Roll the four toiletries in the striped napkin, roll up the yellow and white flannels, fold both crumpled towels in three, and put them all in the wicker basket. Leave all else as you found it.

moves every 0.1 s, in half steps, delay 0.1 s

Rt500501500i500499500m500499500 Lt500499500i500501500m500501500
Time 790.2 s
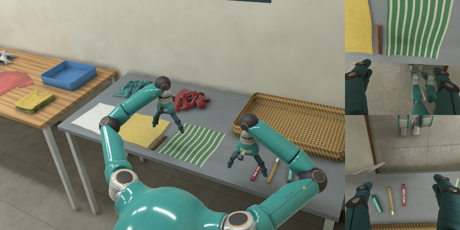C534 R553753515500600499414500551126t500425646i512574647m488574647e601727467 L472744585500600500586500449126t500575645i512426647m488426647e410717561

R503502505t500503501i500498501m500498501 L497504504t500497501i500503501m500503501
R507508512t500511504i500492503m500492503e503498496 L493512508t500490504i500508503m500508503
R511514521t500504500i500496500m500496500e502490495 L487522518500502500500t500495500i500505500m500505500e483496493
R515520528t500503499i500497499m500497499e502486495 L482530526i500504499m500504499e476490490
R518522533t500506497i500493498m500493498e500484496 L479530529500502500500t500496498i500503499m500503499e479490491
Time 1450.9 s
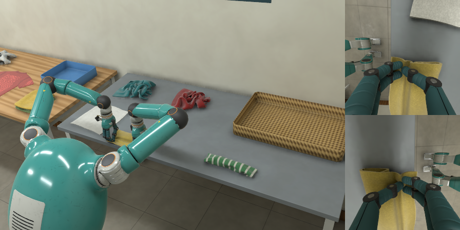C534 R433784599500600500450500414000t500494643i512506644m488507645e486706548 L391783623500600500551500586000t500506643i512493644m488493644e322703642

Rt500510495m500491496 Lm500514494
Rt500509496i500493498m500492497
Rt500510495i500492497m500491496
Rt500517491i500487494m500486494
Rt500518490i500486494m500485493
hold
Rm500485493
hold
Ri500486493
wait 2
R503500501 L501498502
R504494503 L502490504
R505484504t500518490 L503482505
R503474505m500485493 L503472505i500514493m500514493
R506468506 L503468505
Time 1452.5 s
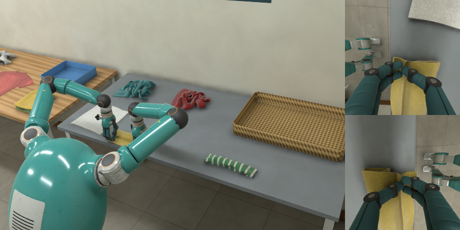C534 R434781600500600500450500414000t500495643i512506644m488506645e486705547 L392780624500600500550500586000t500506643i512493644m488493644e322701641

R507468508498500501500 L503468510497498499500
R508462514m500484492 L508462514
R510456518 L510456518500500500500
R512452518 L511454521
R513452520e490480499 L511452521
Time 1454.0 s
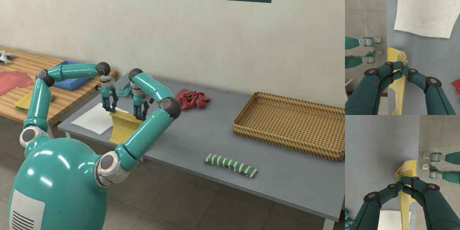C534 R440741610500600500450500413000t500495643i512506644m488506645e479691546 L398740634500600500550500587000t500506643i512493644m488493644e323689634

R494448489e488478495 L494448489
R494452489 L493450490
R495460491 L494460494
R497472495 L497470495
R499486498
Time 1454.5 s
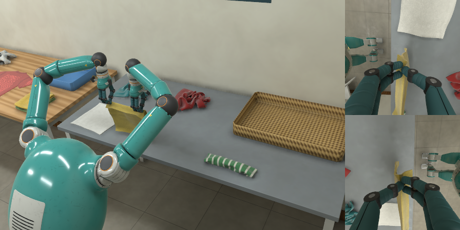C534 R439728608500600500450500413000t500495643i512506644m488506645e476687545 L396727632500600500550500587000t500506643i512493644m488493644e323684632

L499496498
hold
R500500500
hold
hold
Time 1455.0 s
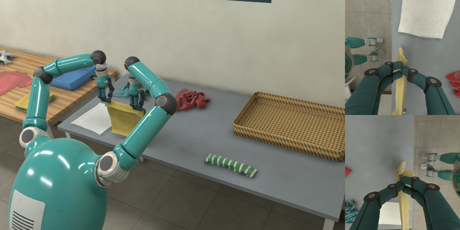C534 R439727608500600500450500413000t500495643i512506644m488506645e476686545 L396726631500600500550500587000t500506643i512493644m488493644e323684631

hold
hold
hold
hold
hold
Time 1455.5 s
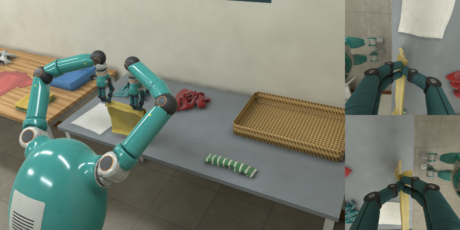C534 R439727608500600500450500413000t500495643i512506644m488506645e476686545 L396726631500600500550500587000t500506643i512493644m488493644e323684631

hold
hold
hold
hold
hold
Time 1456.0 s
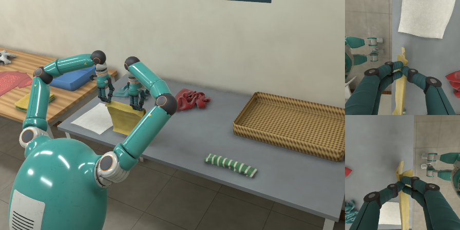C534 R439727608500600500450500413000t500495643i512506644m488506645e476686545 L396726631500600500550500587000t500506643i512493644m488493644e323684631

hold
hold
hold
hold
hold
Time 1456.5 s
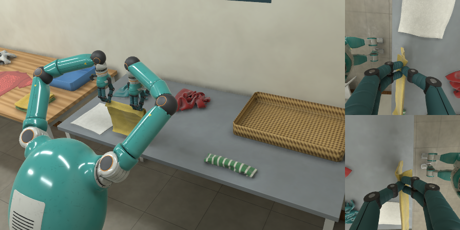C534 R439727608500600500450500413000t500495643i512506644m488506645e476686545 L396726631500600500550500587000t500506643i512493644m488493644e323684631

hold
hold
hold
hold
hold
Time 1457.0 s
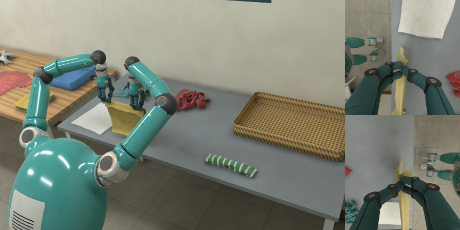C534 R439727608500600500450500413000t500495643i512506644m488506645e476686545 L396726631500600500550500587000t500506643i512493644m488493644e323684631

hold
hold
hold
hold
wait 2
R503506505 L503508505
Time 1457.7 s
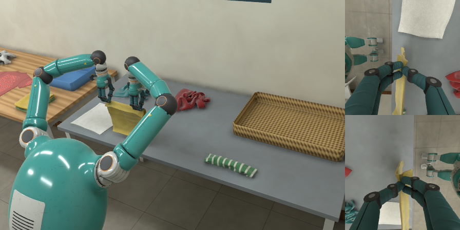C534 R439727608500600500450500413000t500495643i512506644m488506645e476686545 L396726631500600500550500587000t500506643i512493644m488493644e323684631

R506514511 L507516512
R510524518 L510526519
R512530523500502500500 L514530522502500499500
R516534525502502499500 L516534525
R517536527e501510511 L517536527504502498500
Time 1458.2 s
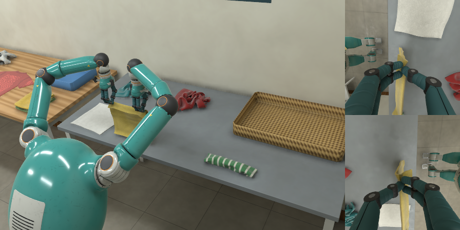C534 R441734613500600500449500414000t500495643i512506644m488506645e477690547 L399733636500600500550500587000t500506643i512493644m488493644e325687634

R515536528504500498500 L516536530
R516534530 L516534530504500498500
R518534529504500498500 L516534530504500498500
R518534529504500498500 L518534529504500498500
R516534530505500497500 L516534530504500498500
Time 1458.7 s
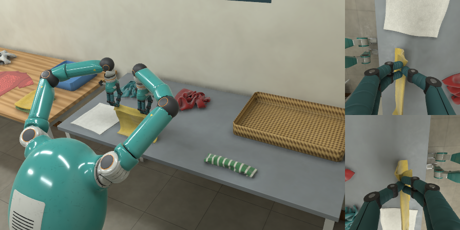C534 R446743620502600503450503414000t500495643i512506644m488506645e477694551 L404742644501600503551497586000t500506643i512493644m488493644e329692636

R516536530 L516534530505500497500
R518534529504500498500 L516534530
R518534529504500498500 L518536529504500498500e514514504
R518534529504500498500e496512514 L516534530504500498500e513512502
R515534528504500498500 L515534528505500497500
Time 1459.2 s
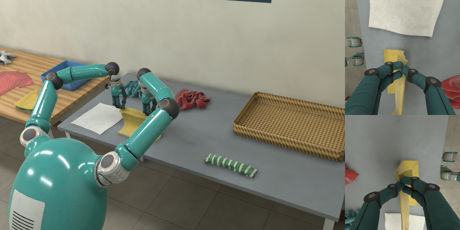C534 R451753628503600506450507414000t500495643i512506644m488506645e477699555 L409752652503600506551493586000t500506643i512493644m488493644e333696637

R515532528505502497500 L515532528505500497500
R517532527506500494500 L515532528507500496500
R517532527508500493500 L517530527506500494500
R515530528509500495500 L515530528506500494500
R515530528507500496500 L515530528509500495500
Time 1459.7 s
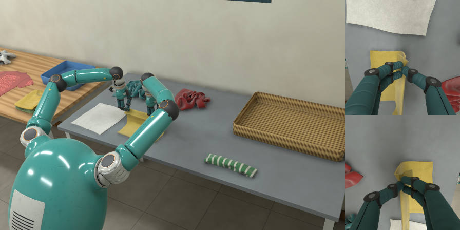C534 R455761636507599511450514414000t500495643i512505644m488506645e477703558 L413760660507599512550487585000t500506643i512493644m488493644e335701639

R516530525507500496500 L514532526509500495500
R517530527509500495500 L514530526507500496500
R516532525509500495500 L517530527507500496500
R516532525509500495500e498510508 L517532527509500495500
R516530525511502494500 L513532525511500494500
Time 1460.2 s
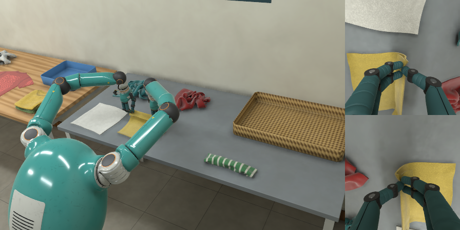C534 R459770643511598518451521415000t500495643i512505644m488506645e476707561 L418769667511598519550479584000t500506643i512493644m488493644e338705640

R509528516518502490500 L507528517518498490500
R503526505524500485500 L501524506525500487500
R499518494527500483500 L497516495529500482500
R495512487528500485500 L493512488529500482500e466482500
R492508486525500487500 L492508486524500485500
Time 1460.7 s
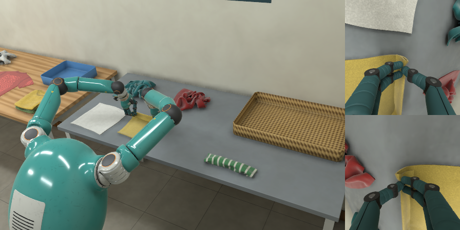C534 R460775645523590538455544423000t500495643i512505644m488506645e480707556 L418775669522589539545455577000t500506643i512493644m488494644e332705641

R493506488518500490500 L494506489518500490500
R497504495509500495500 L497504495509500495500i500514494
hold
hold
Lt500481489
Lm500514493
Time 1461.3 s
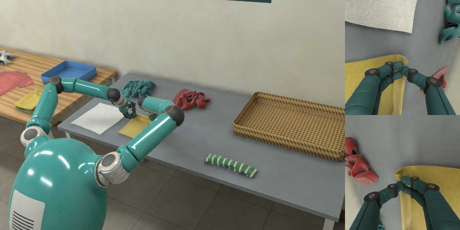C534 R460776644527585546457553427000t500495643i512505644m488506645e482707554 L418775668527585546543447573000t500506643i512494644m488494644e330704641

R498500496505500497500 L496500497505500497500
R496502493511502494500 L494502494511500494500
R494502489517502489500e502494495 L493502490516500491500
R496502488520500487500 L493502488520500487500
R493504488518500488500 L493504488518500488500
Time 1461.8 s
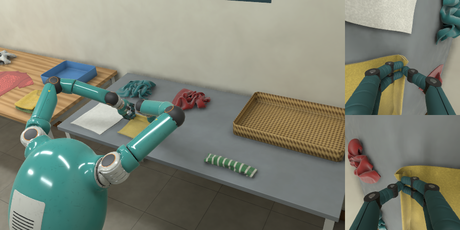C534 R458776642532577555461564433000t500495643i512505644m488506645e483706553 L417775666532577555539436567000t500506643i512494644m488494644e328704641

R493506488516500491500 L491506487516500491500
R493506488512500493500 L492506489512500493500
R493506488509500495500 L494506489509500495500
R494508489505500497500 L494506489505500497500
R495508491504500498500 L493508488504500498500e502498499
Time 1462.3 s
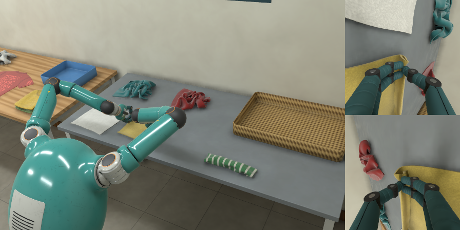C534 R457777639536569563465572440000t500495643i512505644m488506645e484708552 L415777663537569562535428560000t500506643i512494644m488494644e327705642

R494508489 L494508489
R494508489 L495508491
R496508493 L496508493
R497506495 L497506495
hold
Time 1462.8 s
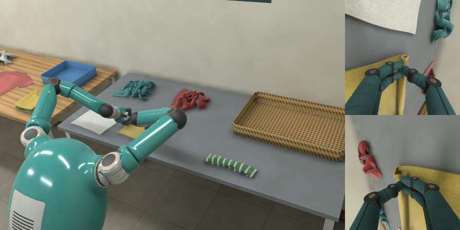C534 R455779637537568563466573441000t500495643i512505644m488506645e484709552 L414779661537568563534427559000t500506643i512494644m488494644e327706642

hold
hold
R499502498 L499502498498500501500
R498504496496500502500 L498504496496500502500
R498506496 L497506495496500502500
R499504498496500502500 L495506496496500502500
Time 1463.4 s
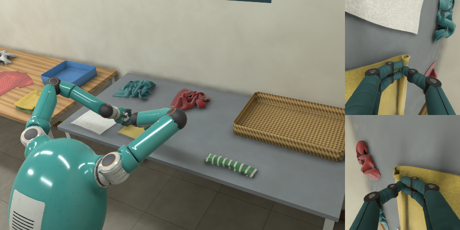C534 R455780636536570562465572440000t500495643i512505644m488506645e484709552 L413779660536570562535428560000t500506643i512494644m488494644e327706642

hold
R499500498
hold
R502500499
hold
hold
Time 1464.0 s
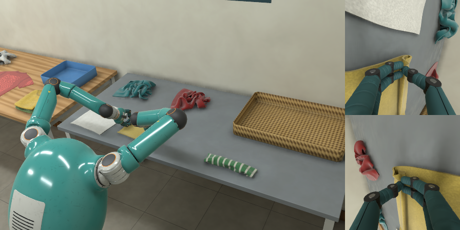C534 R455781636536570561465571439000t500495643i512505644m488506645e484709552 L413780659536571561535429561000t500506643i512494644m488494644e327706642

hold
R502500499
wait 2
R500500500495500503500 L499502498496500505500
R499500498488500507500m500485493 L499500498489500508500
R498500496482502510500t500512493i500491496m500490495 L499498498482500510500t500487493i500509496m500510496
R498500496480500513500t500500499i500502500m500500499 L496498497479498511500t500499499i500499500m500499500
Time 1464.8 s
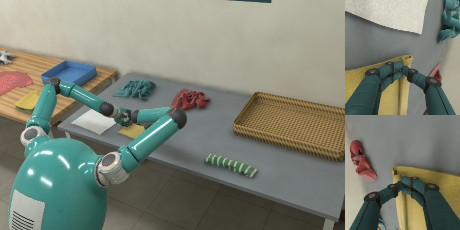C534 R455781635533576555461565434000t500495643i512505644m488506645e484708552 L413780659532577556539436566000t500506643i512494644m488494644e327705642

R496498497476500515500t500491502i500508502m500507501 L497500495475498513500t500508502i500493502m500493502
R498498496474500514500t500490503i500510503m500509502e491484505 L500498496474500514500t500510502i500491502m500491502e506488494
R495498496472500515500t500487503i500512502m500511502 L498498496475500516500t500512502i500490502m500490502
R496496497473500517500t500493501i500507501m500507501 L498498496473500517500t500507501i500494501m500494501
R496496497473500517500t500495500i500505500m500505500 L498498496470500516500t500505500i500495500m500495500
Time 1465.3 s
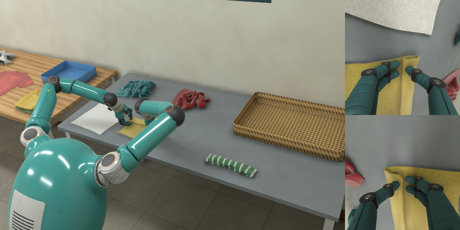C534 R454781634521591535454541421017t500482645i512517647m488516647e482706553 L412780657520591536546459579017t500518645i512484647m488484647e329703641

R499496498473498517500t500497500i500503500m500504500 L499496498470500516500t500503500i500496500m500496500
R499498498476498515500 L499498498475500513500
R499498498482500510500 L501498497484500509500
R499500498491500505500i500501500 L499500498491500505500
hold
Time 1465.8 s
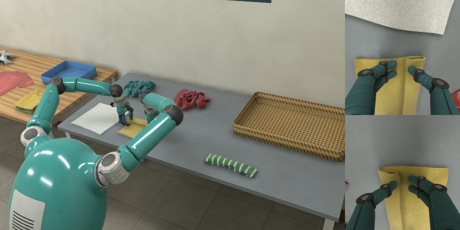C534 R453780633510598518451521415023t500479645i512520647m488520647e481708556 L411780656510598518549480585024t500521645i512480647m488480647e332705641

L500500500
hold
hold
R501494502498500501500 L501494502498500501500
R500488504495500503500m500499500 L502488504496502502500t500499500i500501500m500501500
R500482513491500505500 L511484508491502505500
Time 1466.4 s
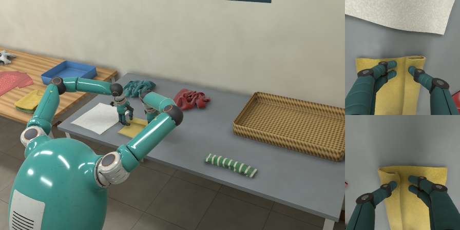C534 R453779633509598516451519415024t500479645i512520647m488520647e480708557 L411778657509598516550481585024t500521645i512480647m488480647e333705641

R500482525488500507500t500501500i500499500 L521482514488500507500
R499488539484500509500m500499500 L535488518487500509500i500501500m500501500
R496494552484500509500e449514557 L546494523485500510500
R499498557486500508500t500504499i500497499m500497499 L550498525486500508500t500496499i500503499m500503499
R504500554488500507500t500501500i500499500m500499500 L545500528488500507500t500501500i500501500m500500501
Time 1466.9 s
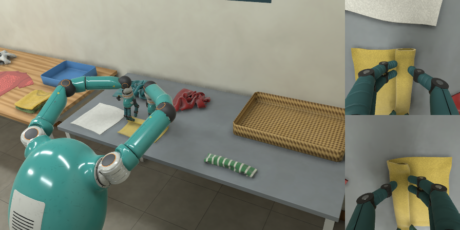C534 R453776644502600503450504414021t500481645i512519647m488519647e469711569 L421776661502600503551496586021t500519645i512482647m488482646e348710638

R510504547 L536502533493500504500t500500501m500501500
R516506539 L527504533
R516510525 L513510525
R508514511 L507516512
R502514504 L503514505t500500499
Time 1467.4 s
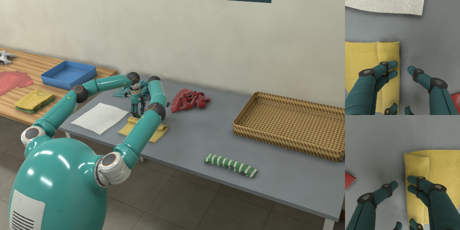C534 R456779652500600499450500414020t500482645i512518647m488518647e460717577 L427778668500600500551500586020t500519646i512482647m488482647e360716634

R500510500 L500510500
hold
hold
hold
R498500496 L498502496
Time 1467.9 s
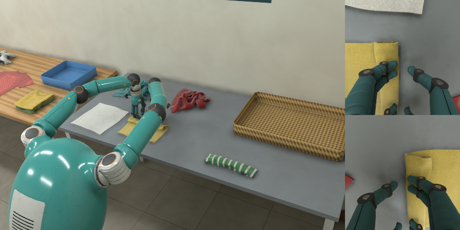C534 R456780652501600500449500414020t500482645i512518647m488518647e461718577 L427779668500600500551500586020t500519645i512482647m488482647e360717635

R494500494503500501500 L496502493502500499500
R493500490504500500500 L494502489504498498500
R492500486 L492500489504498498500
R492500486 L492500486
R492500486 L492500486
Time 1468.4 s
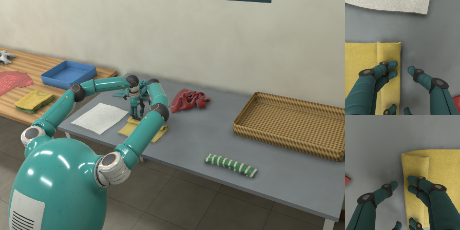C534 R454780649501600502450502414020t500482645i512518647m488518647e465716574 L425779665501600502550497587020t500519645i512482647m488482647e355715637

R492500486e509486491 L491500484
R491500484 L490500485
R490500485 L492500486
R492500486 L492500486498500501500
R492500486 L492500486e491488500
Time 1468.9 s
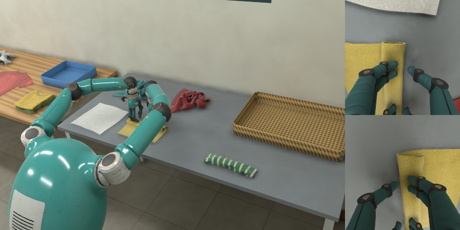C534 R452780645501600502450502414020t500482645i512518647m488518647e468714571 L423780661501600502550498587020t500519645i512482647m488482646e351713638

R492500486498500501500 L492500486
R492500486 L491500484
R491500487 L492500486
R492498489 L494500489
R495500491 L495500491
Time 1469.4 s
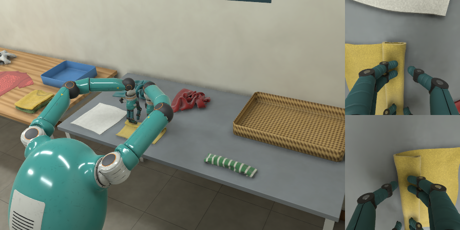C534 R449780642501600501450501414020t500482645i512518647m488518647e470712569 L421780657501600502550498587020t500519645i512482647m488482646e348710639

L497500495498500501500
R499500498
hold
hold
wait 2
R501498502498500501500t500499500i500501500m500501500 L500496500i500499500m500499500
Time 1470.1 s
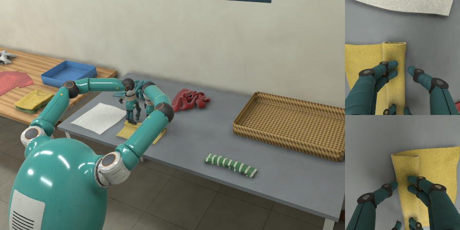C534 R449780641500600501450501414020t500482645i512518647m488518647e470712569 L421780657500600501550499587020t500519645i512482647m488482646e348710639

R502494504496500502500t500497500i500503500m500503500 L500492500496502502500t500502500i500497500m500497500
R502492504495500503500 L497490499495502503500
R503492501495500503500t500496500i500504500m500504500 L496492497495500503500t500504500i500496500m500495500
R500494500t500496500i500503500m500504500 L498494496496500502500t500504500i500496500
R499498498498500501500t500496500i500504500m500504500 L500496496t500504500i500496500m500496500
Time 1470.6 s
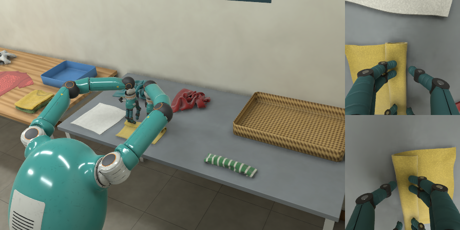C534 R449778642498600498449497414027t500478645i512522647m488521647e469713570 L420778656499600498550503586027t500522645i512479647m488479646e349710638

R498500496498500501500t500495500i500504500m500504500 L498500496498500501500t500504500i500496500m500496500
R498500496i500504500m500504500 L495500496t500504500i500496500m500496500
R498500496498500501500t500495500i500505500m500505500 L495502496498500501500t500505500i500495500m500495500
R497500495 L497500495498500501500
R497502495498500501500t500495500i500505500m500505500 L497502495496500502500t500505500i500495500m500495500
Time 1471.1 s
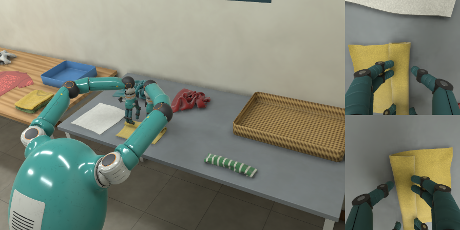C534 R449778641498600496449495414039t500471645i512527647m488527647e469713570 L419777655498600496551504586039t500529645i512473647m488473647e348710638

R497502495498500501500 L498502496i500496500m500496500
Rt500495500i500505500m500505500 L498502496498500501500t500505500i500494500m500494500
R498504496498500501500 L497502495i500496500m500496500
R497506495t500495500i500505500m500505500 L497506495t500505500i500495500m500495500
R494510494 L497510495
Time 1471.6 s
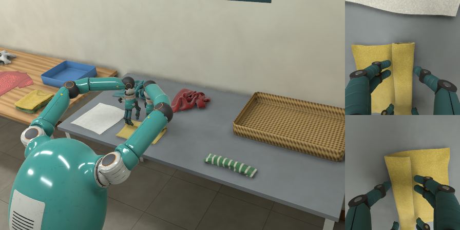C534 R448779639497600495449494414051t500465645i512533647m488533647e469713570 L419778654497600495551506586051t500535645i512466647m488466647e348711639

R497514495t500496500i500504500m500504500 L497514495t500504500i500497500m500497500
R498518496502500499500i500503500 L498518496502500499500i500497500m500497500
R498516496 L499516498i500498500m500498500
R499512498502500499500 L499512498502500499500
R500506500
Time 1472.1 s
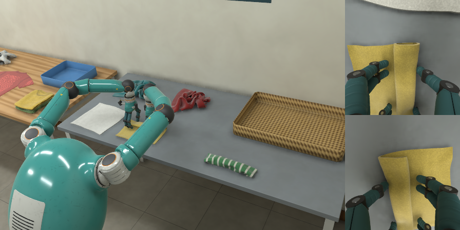C534 R447783638497600496450495414059t500461645i512537647m488537647e471714569 L418782653498600496551505586059t500539645i512462647m488462647e347712639

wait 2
Rt500501500i500499500 Lt500499500i500501500m500501500
L501500502t500500501m500501500
R503500501t500507499i500494499m500494499 Lt500494500i500504500m500504500
R504500503t500515497i500489498m500488498 L501502502t500497500m500503500
R502500504498500501500t500524494i500482496m500481496 L502502504498500501500t500494499i500505499m500504499
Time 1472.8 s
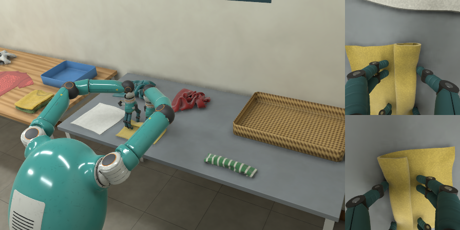C534 R448783638497600496450495414053t500465645i512535646m488535646e471715569 L418782653498600496551505586055t500536646i512464647m488464647e347712639

Rt500524493i500481496m500481496 L502500504t500486497i500512498m500512498
R502500504t500514497i500487498m500487498 L501500502t500476493i500519496m500519496
Rt500504500i500494500m500494500 L501500502t500475492i500520495m500520495
R501502502t500495504i500501502m500502502 L502500504t500484495i500514497m500514497
R501502502t500489505i500507503m500507503 L502500504t500495500i500507500m500507500
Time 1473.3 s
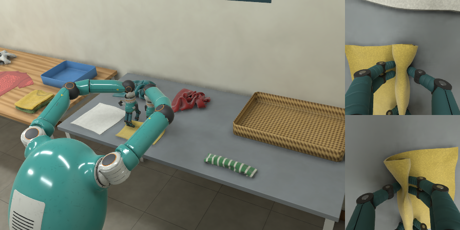C534 R448783639497600495449494414011t500488640i512516643m488516643e470715570 L419782654497600495551506586012t500512639i512483643m488483643e348713639

R502500504498500501500t500485505i500511503m500511503 L502500504498500501500t500504503i500500501m500500502
R502500504t500489503i500508502m500508502 L502500504t500510505i500494502m500494503
R502500504 Lt500515505i500490503m500490503
Rt500501500i500499500m500499500 L501500502t500511504i500492502m500492502
R501500502t500506499i500496499m500495499 L502500504
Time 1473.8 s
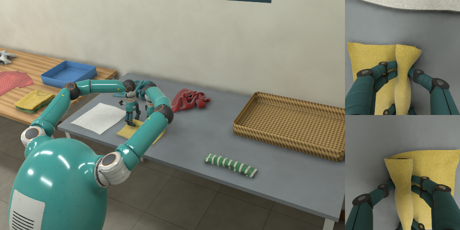C534 R449783640497600494450493414036t500473645i512526647m488526646e469716571 L419782654497600494550506586026t500522644i512478646m488479646e349713639

R502500504t500512497i500491498m500491498 L502500504498500501500t500501501i500500501m500499501
Rt500517494i500487496m500487496 Lt500499500
R501500502498500501500t500514495i500489497 L501500502t500495498i500503499m500503499
Rt500506499i500495499m500495499 Lt500491497i500507498m500507498
Rt500499502i500500501m500499501 Lt500493498i500505498m500506498
